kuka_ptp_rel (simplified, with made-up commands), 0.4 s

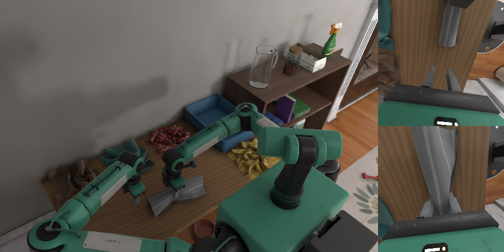R joints 83 13 -99 99 81 -81 2, 501 46 51, 1 0 -100, -100 7 -1, 36. L joints 98 50 -105 116 91 -80 -29, 518 220 131, 0 -1 -100, -100 7 0, 30. Torso joints 653. Base. Camera -157 535 1158, 57 -49 -66, -62 -78 4

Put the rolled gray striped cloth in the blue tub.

R: PTP_REL {A1 2.32, A2 1.98, A3 1.97, A4 1.99, A5 2.38, A6 -1.67, A7 1.52}
R: GRIP(31.2)
